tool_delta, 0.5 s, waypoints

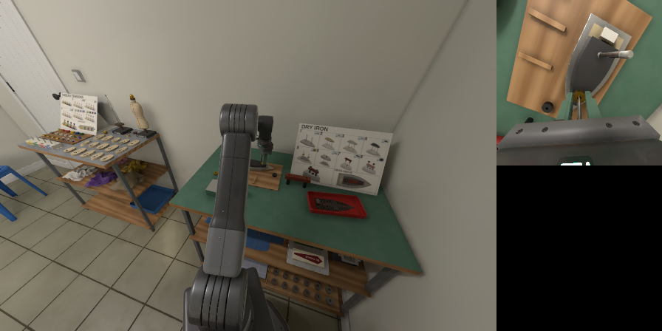R 86 542 772, 0 100 0, -24 0 97, 22. Camera 603, 0 60 80, 100 0 0

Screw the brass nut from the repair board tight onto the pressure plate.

R500500501500500626478
